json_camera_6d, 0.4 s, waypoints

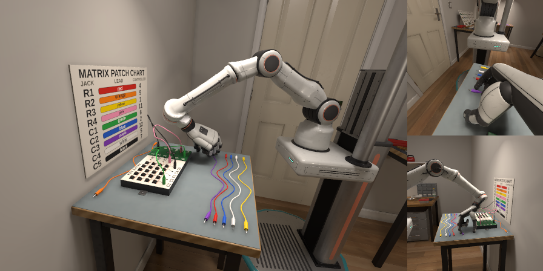R 20 75 938, 1 65 76, 98 14 -14, 46, tips 22 20 177, 21 113 178, 9 62 105, -14 57 94, -30 55 84. Base. Camera 413, 9 -94 -34
{"arm": {"position": [0.020, 0.075, 0.938], "rotation": [0.196, -0.747, 0.636, 0.981, 0.141, -0.137], "gripper": 0.046, "thumb": [0.022, 0.020, 0.177], "index": [0.021, 0.113, 0.178], "middle": [0.009, 0.062, 0.105], "ring": [-0.014, 0.057, 0.094], "little": [-0.030, 0.055, 0.084]}, "base": [0.000, 0.000, 0.000]}

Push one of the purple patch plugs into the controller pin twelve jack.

{"arm": {"position": [0.048, 0.073, 0.933], "rotation": [0.127, -0.758, 0.640, 0.991, 0.115, -0.061], "gripper": 0.046, "thumb": [0.021, 0.019, 0.177], "index": [0.021, 0.113, 0.178], "middle": [0.009, 0.062, 0.105], "ring": [-0.014, 0.057, 0.094], "little": [-0.030, 0.055, 0.085]}, "base": [0.000, 0.000, 0.000]}
